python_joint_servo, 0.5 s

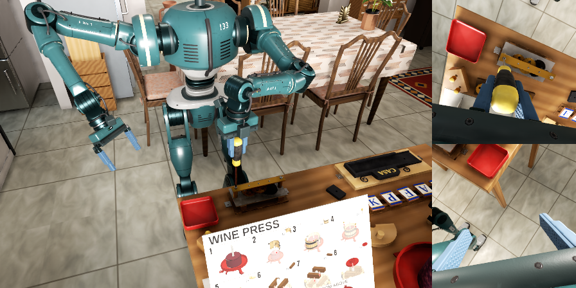R joints 3 111 -40 127 -71 20 -35, 338 -351 177, 36 36 -86, 71 -70 0, 110. L joints 76 7 -71 78 71 -103 75, 490 -10 240, 1 1 -100, -16 99 0, 30. Torso joints 439. Base. Camera 1154 -261 816, -76 21 -61, 28 96 -1
right.servo_j([0.045, 1.945, -0.692, 2.220, -1.231, 0.344, -0.607])
right.gripper.move(0.110)
left.servo_j([1.323, 0.129, -1.238, 1.365, 1.244, -1.804, 1.317])
left.gripper.move(0.030)
torso.move(0.439)
base.move(0.000, 0.000, 0.000)

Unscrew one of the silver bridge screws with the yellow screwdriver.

right.servo_j([0.045, 1.944, -0.690, 2.219, -1.231, 0.345, -0.606])
left.servo_j([1.307, 0.128, -1.224, 1.362, 1.228, -1.808, 1.454])
left.gripper.move(0.000)
